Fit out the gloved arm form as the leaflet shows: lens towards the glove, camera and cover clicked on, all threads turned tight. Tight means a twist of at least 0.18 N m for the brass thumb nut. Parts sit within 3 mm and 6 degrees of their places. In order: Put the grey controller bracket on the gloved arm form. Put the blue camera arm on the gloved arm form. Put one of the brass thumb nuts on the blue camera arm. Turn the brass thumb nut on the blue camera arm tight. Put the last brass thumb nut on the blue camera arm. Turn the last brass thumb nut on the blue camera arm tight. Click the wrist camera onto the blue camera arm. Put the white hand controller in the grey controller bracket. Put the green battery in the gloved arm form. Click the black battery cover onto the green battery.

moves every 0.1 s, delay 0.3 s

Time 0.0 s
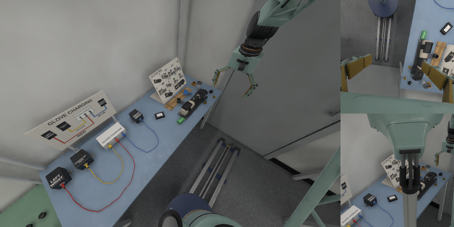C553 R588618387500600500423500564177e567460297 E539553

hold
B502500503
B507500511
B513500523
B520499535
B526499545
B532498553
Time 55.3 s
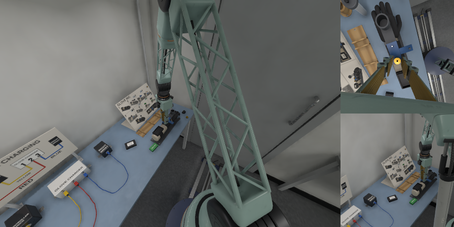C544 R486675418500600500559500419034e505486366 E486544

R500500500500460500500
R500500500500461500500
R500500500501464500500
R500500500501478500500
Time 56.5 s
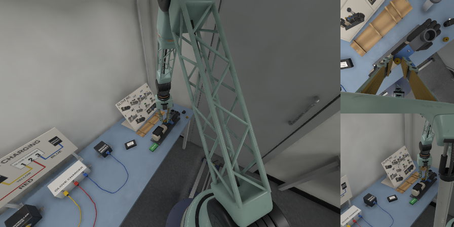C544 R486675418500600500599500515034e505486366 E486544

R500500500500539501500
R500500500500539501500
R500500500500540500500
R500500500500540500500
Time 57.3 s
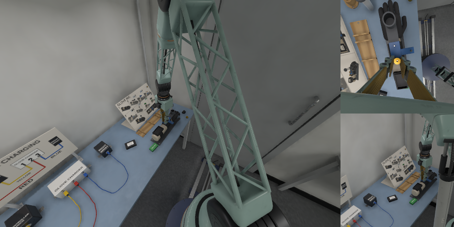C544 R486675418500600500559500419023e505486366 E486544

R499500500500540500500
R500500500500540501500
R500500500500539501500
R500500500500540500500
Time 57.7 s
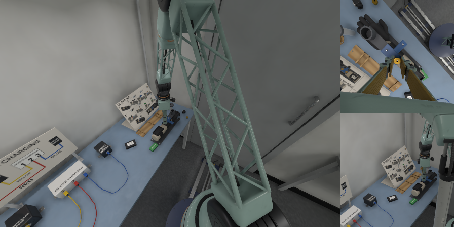C544 R486675418500600500494500400023e505486366 E486544

R500500500499540500500
R500500500499539500500
R500500500500539501500
R499500500500540501500
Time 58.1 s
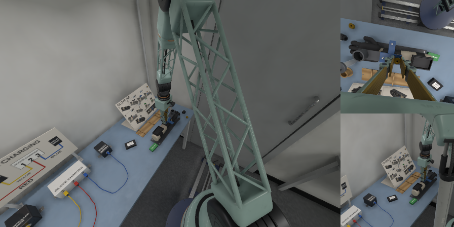C544 R486675418500600501443501418023e505486366 E486544

R500500500500540500500
R500500500500539500500
R500500500500540501500
R500500500500540500500
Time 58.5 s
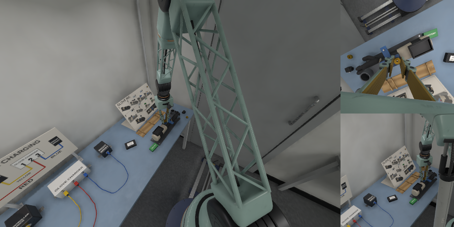C544 R486675418500600500406500466023e505486366 E486544

R500500500500540500500
R500500500500540501500
R500500500500539501500
R500500500500539500500
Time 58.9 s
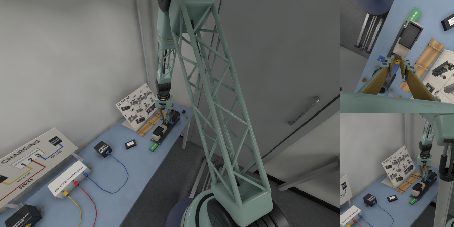C544 R486675418500600500406500534023e505486366 E486544

R500500500500540500500
R500500500500540501500
R500500500500540501500
R500500500500539500500
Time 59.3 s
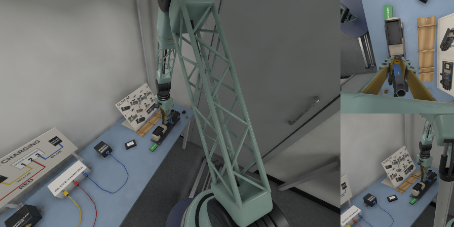C544 R486675418500600500436500577023e505486366 E486544

R500500500500539499500
R500500500500540500500
R500500500500540501500
R500500500500539501500
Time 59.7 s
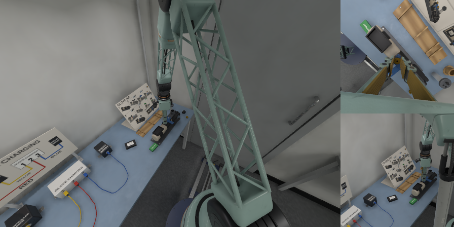C544 R486676418500600500493500600023e505486366 E486544

R500500500500539500500
R500500500500540500500
R500500500500537500500
R500500500500522500500
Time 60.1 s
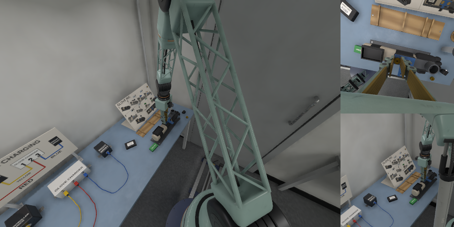C544 R486676418500600500552500586023e505486366 E486544

R500500500500507500500
R500500500500501500500
hold
R500500500500499500510
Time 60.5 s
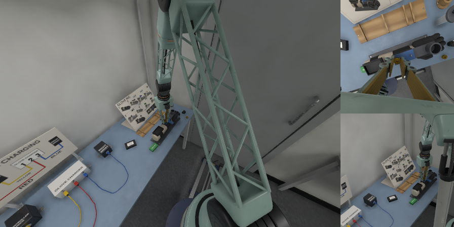C544 R486676418500600500587500550023e505486366 E486544

R500500500500495500500
R500500500500488500500
R500500500500476500500
R500500500500465500500
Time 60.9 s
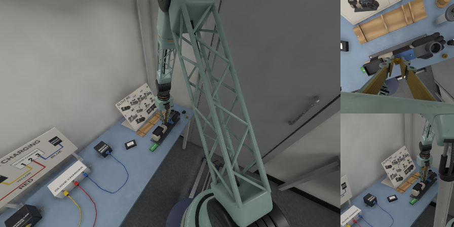C544 R486676418500600500586500550025e505486366 E486544

R500500500500460500500
R500500500500459500500
R500500500500460500500
R500500500500460500500
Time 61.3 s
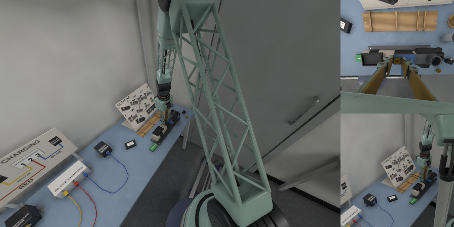C544 R486676418500600500558500581034e505486366 E486544

R500500500500460500500
R500500500500460500500
R500500500500460500500
R500500500500460500500
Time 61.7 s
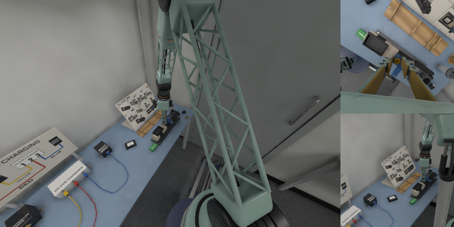C544 R486676418499600500500500600034e505486367 E486544

R500500500500460500500
R500500500501459500500
R500500500501460500500
R500500500500460499500
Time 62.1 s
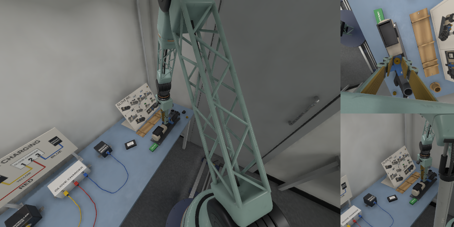C544 R486676418499600500441500581034e505486367 E486544

R500500500500460499500
R500500500500460500500
R500500500500460500500
R500500500500460500500
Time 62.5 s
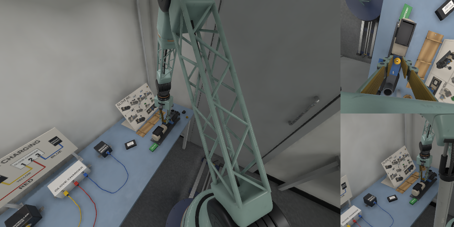C544 R486676418500600500405500531034e505486366 E486544

R500500500500460500500
R500500500500460500500
R500500500500461500500
R500500500500462500500
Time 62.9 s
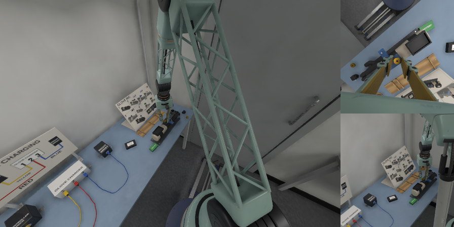C544 R486676418500600500405500470034e505486366 E486544

R500500500500461500500
R500500500500460500500
R500500500501460500500
R500500500501460500500
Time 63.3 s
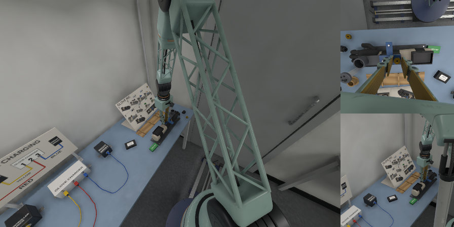C544 R486675418499600500439500421034e505486367 E486544

R500500500500460499500
R500500500500462499500
R500500500500475500500
hold
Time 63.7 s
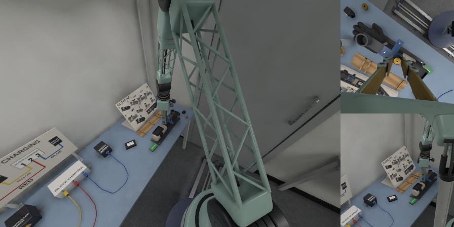C544 R486676418500600500497500400034e505486366 E486544

hold
hold
R500500500500506500482
R500500500500513500500
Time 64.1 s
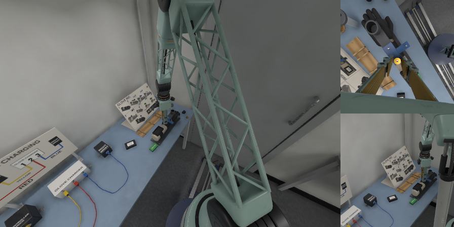C544 R486676418500600500527500404034e505486366 E486544

R500500500500524500500
R500500500500534500500
R500500500500539500500
R500500500500540500500
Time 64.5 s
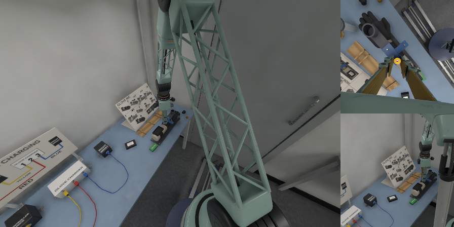C544 R486676418500600500513500401026e505486366 E486544

R500500500500540500500
R500500500500540500500
R500500500500539500500
R500500500500539500500
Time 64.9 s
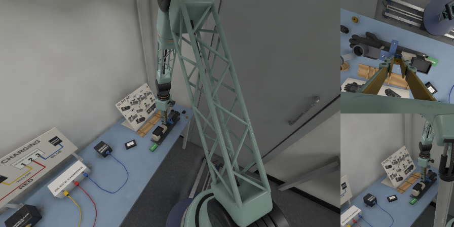C544 R486676418500600500455500411025e505486366 E486544

R500500500500540501500
R500500500500540501500
R500500500500540500500
R500500500500539500500
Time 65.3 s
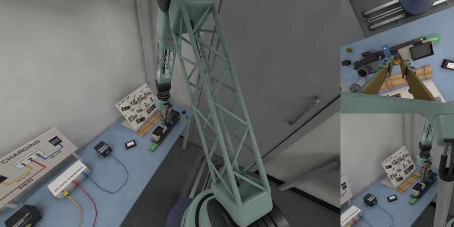C544 R486676418500600500412500453025e505486366 E486544

R500500500500539500500
R500500500500540501500
R500500500500540501500
R500500500500540501500
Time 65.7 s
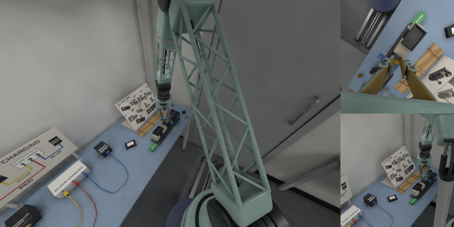C544 R486676418500600501401500513025e505486366 E486544

R499500500499540500500
R500499500499540500500
R500499500500539500500
R500499500501540501500
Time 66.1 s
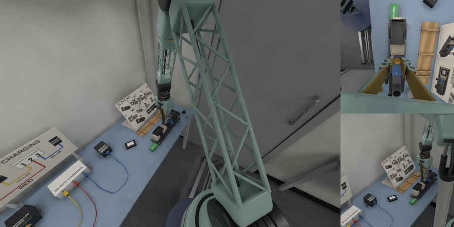C544 R486676418500600500427499568024e505486366 E486544

R500499500501540500500
R500499500500540500500
R499500500500539500500
R500500500500525500500
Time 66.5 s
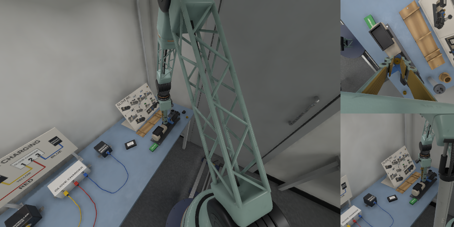C544 R486676418500600500478500598025e505486367 E486544

hold
R500500500500501500500
hold
hold
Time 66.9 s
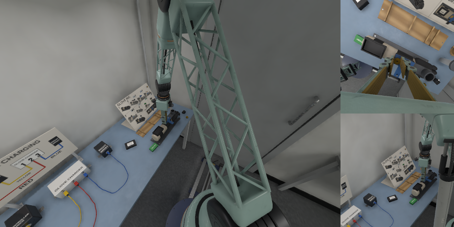C544 R486676418500600500523500597024e505486366 E486544

R500500500500515500500
R500500500500530500500
R500500500500535500500
R501500500500536500500
R500499500500536501500
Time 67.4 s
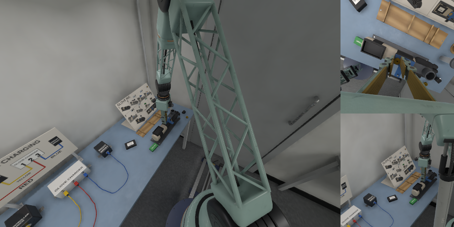C544 R486676418500600500533500595024e504486366 E486544

R500499500500534501500
R500499500500521500500
hold
hold
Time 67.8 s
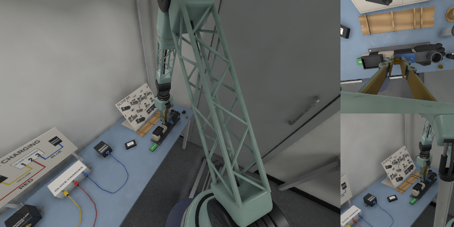C544 R486676418500600500577500564025e505486367 E486544

hold
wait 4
R500499499500500500519
hold
hold
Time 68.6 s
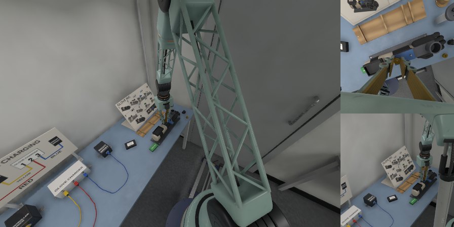C544 R486676418500600500587500549024e505486367 E486544

hold
hold
R500500500
R500493501500499500500
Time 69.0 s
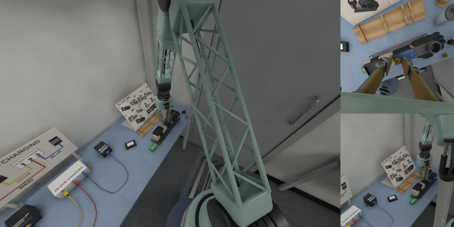C544 R486675418500600500587500549043e505486366 E486544

R502482501500498500500
R508475505500491500500
R518475513500480500500
R526480520500472500500
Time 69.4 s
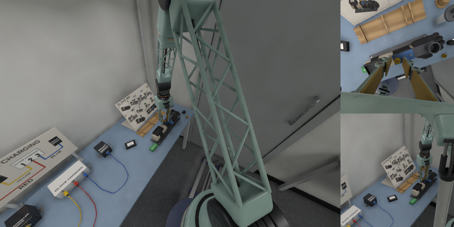C544 R486673418500600500587500550043e505485366 E486544

R531485523500469500500
R533490525500467499500
R535500525500467499500
R536508526500467499500
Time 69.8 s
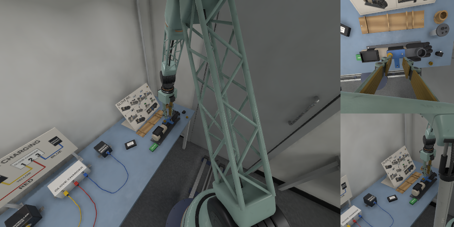C544 R495663424499600501566500575043e512480362 E486544

R536512527501466499500
R536513526501466499500
R535515526501466499500
R534518525501466499500
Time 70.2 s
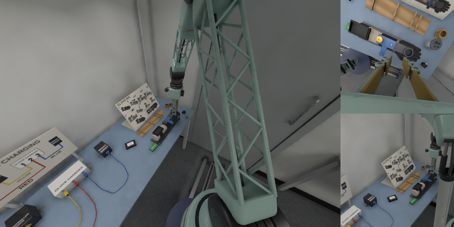C544 R510664435499600499521501598043e522482367 E486544

R532522523502466499500
R529526521502465499500
R526529520502465499500
R523534517502465499500
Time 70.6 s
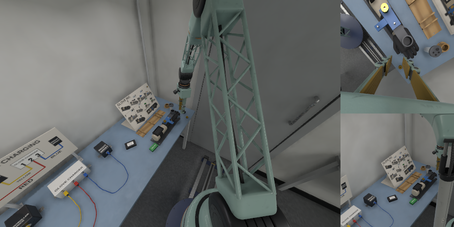C544 R526671446499600499468501595043e532490376 E486544

R520535515502466499500
R516532513502470499500
R513525510502477499500
R508517506502484499500
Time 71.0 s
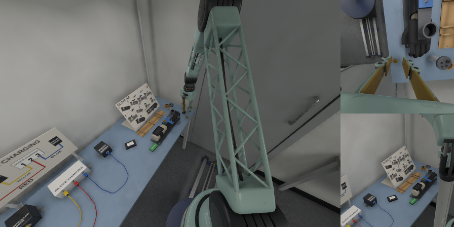C544 R537684454499600499424500565043e539501386 E486544

R504510504502490499500
R502505501
hold
R500500500501500500500
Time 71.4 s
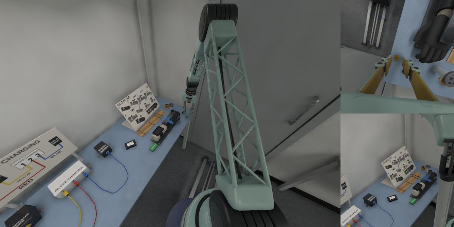C544 R542694458500600499407500537043e543511393 E486544

hold
hold
hold
hold
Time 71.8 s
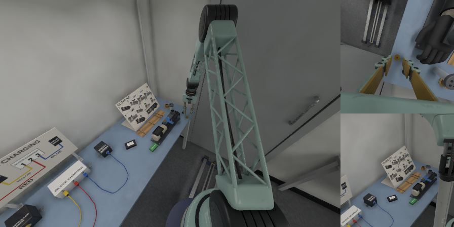C544 R542695458500600500406500535043e543511393 E486544

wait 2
R500510499
R500519498
R500520499
R500514499
R500510500500500500500
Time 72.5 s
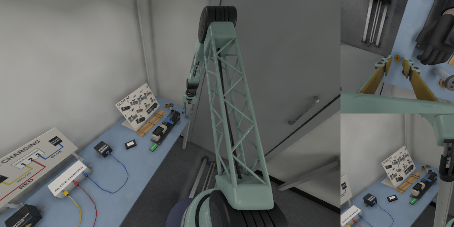C543 R542698458500600500406500535043e543512394 E486544

R499509500
hold
R500502500
hold
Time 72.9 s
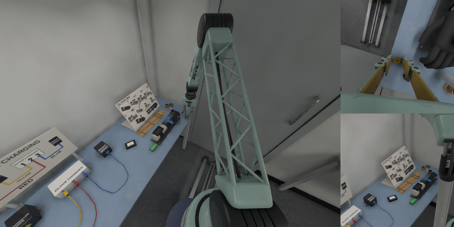C544 R542704458500600500406500535043e543518397 E486544

hold
R500500499500500500460
R500500499500500500460
R500500500500500500460
R500500500500500500463
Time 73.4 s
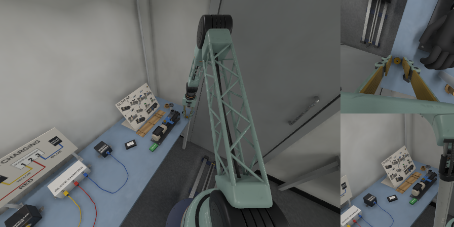C544 R542705458500600500406500535043e543519398 E486544

hold
hold
R500498500
R499488500500498500500
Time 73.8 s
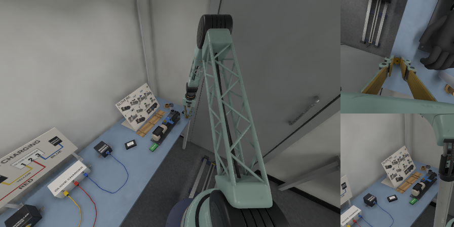C544 R542705458500600500406500535025e543519397 E486544

R498478499500493500500
R496472497500482500500
R493473496499471500500
R491473494499465500500
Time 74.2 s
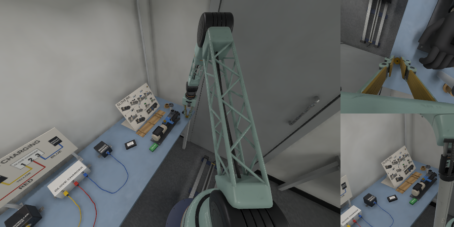C544 R542701458500600500405500533025e543517396 E486544

R490471493499462500500
R490470494499462500500
R490471494499462500500
R490472493499462500500
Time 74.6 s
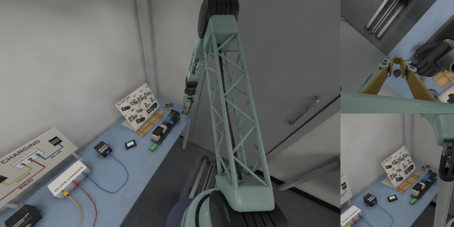C544 R539689455500600501401500487024e541507390 E486544

R490473493499462500500
R488476492499462500500
R486480491499462500500
R483484489499461500500
